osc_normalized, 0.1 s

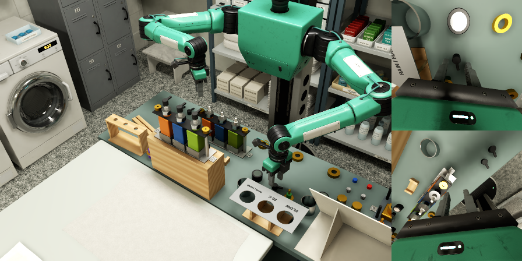R 505 -108 202, 1 1 -100, -59 -80 -1, 31. L 625 348 48, 0 0 -100, -98 18 0, 38. Base. Camera 1535 810 1162, -56 -52 -65, -64 77 -7

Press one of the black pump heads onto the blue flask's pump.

[-0.047, -0.118, -0.107, 0.002, -0.001, 0.049, 0.44, 0.000, 0.000, 0.000, 0.000, 0.000, 0.000, 0.31, 0.000, 0.000, 0.000]
